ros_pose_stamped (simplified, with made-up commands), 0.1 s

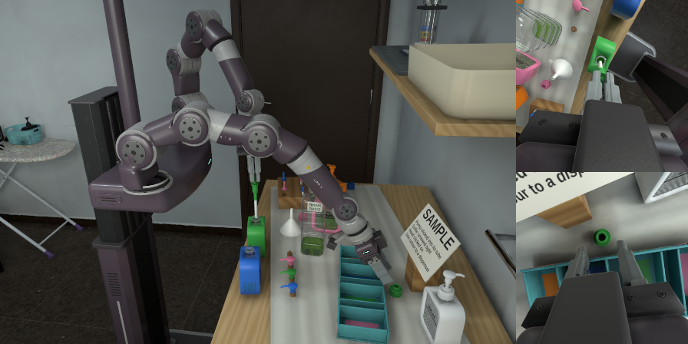R 691 -179 78, 54 -2 -84, -4 -100 0, 44. L 317 -20 265, 6 -16 -99, -95 -30 -1, 7. Base. Camera 518 -1069 742, -16 90 -40, 99 17 -3
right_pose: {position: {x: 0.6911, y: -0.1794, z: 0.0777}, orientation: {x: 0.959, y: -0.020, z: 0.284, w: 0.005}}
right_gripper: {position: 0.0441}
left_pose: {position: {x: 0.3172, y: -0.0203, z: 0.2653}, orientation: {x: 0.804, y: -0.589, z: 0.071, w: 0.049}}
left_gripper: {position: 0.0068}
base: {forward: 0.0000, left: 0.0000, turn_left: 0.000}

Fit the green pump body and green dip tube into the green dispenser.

right_pose: {position: {x: 0.6913, y: -0.1794, z: 0.0775}, orientation: {x: 0.959, y: -0.020, z: 0.284, w: 0.005}}
left_pose: {position: {x: 0.3179, y: -0.0200, z: 0.2297}, orientation: {x: 0.803, y: -0.589, z: 0.073, w: 0.050}}
left_gripper: {position: 0.0000}
